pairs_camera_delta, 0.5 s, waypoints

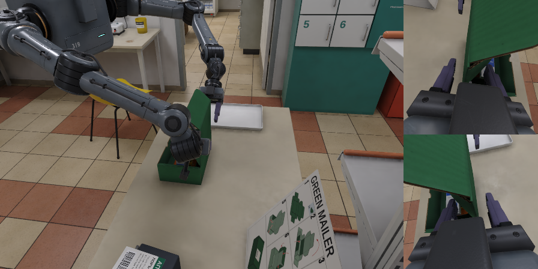R -9 34 926, 16 0 99, 99 7 -16, 58. L 21 -65 1064, -17 93 -31, -97 -11 21, 58. Base. Camera 722, -3 -82 -58

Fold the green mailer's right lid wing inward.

R: position x=-15 y=+12 z=-16 rotation rx=+0.1 ry=+0.3 rz=-0.1 | L: position x=-10 y=-14 z=+21 rotation rx=-0.1 ry=-2.4 rz=-1.7 | base forward=+0 left=+0 turn_left=+0.0
